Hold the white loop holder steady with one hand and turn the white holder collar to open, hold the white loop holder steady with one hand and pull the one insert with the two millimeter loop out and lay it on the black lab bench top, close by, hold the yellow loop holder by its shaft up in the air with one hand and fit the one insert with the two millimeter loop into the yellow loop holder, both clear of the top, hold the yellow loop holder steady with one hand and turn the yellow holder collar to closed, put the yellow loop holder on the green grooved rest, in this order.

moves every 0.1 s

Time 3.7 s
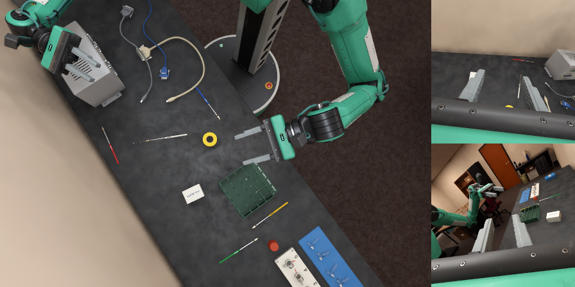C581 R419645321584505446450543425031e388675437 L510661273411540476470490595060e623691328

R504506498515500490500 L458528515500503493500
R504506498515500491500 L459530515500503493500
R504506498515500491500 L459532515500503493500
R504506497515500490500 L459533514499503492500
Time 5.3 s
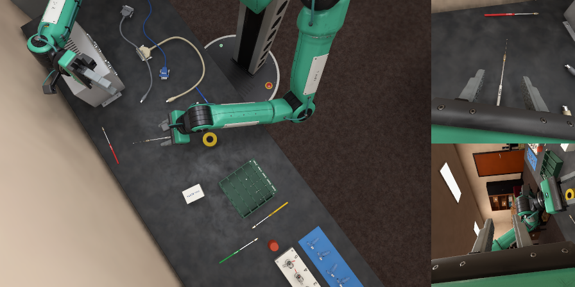C581 R426657315587503450494600495031e387672434 L445720295430571489484500599060e570709320

R502500500503500499500 L496506503
hold
R501499501
hold
hold
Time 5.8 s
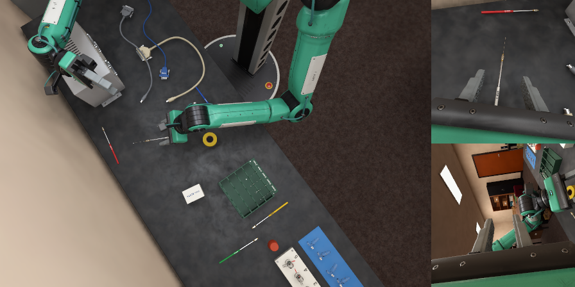C581 R426657315587503450495600498031e387671434 L444722296431572489485500599060e569709320

hold
R501498501
R502498501 L501498501
hold
R501499501
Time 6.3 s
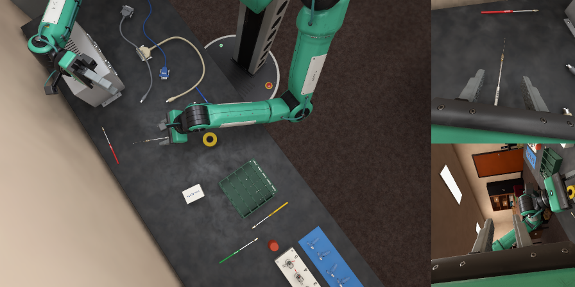C581 R426657315587503450495600498031e387671434 L444722296431572489485500599060e569709320

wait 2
L499501500
L497505499500500500460
L493511499500500500460
L488516497500499500460
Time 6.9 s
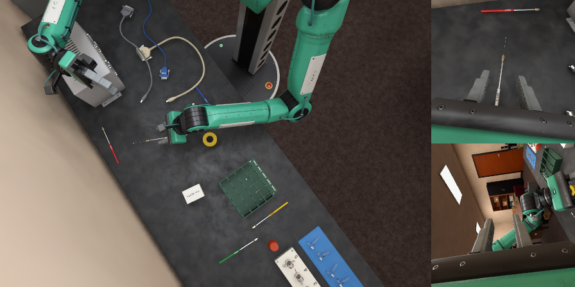C581 R426657315587503450495600498031e387671434 L443724295431572489485500599046e568709321

L486518497499499500477
L488517497
L493514498
L497511500
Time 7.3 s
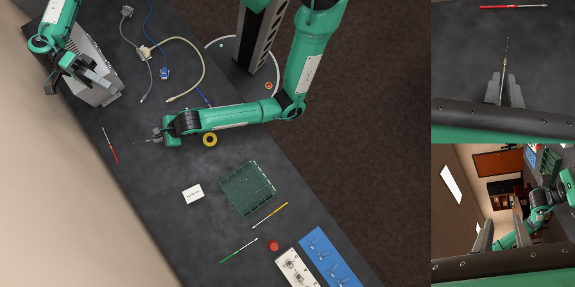C581 R426657315587503450495600498031e387671434 L437732294431572488484501599012e563710322

L499508501
L500504501e497502503
Le497502503
hold
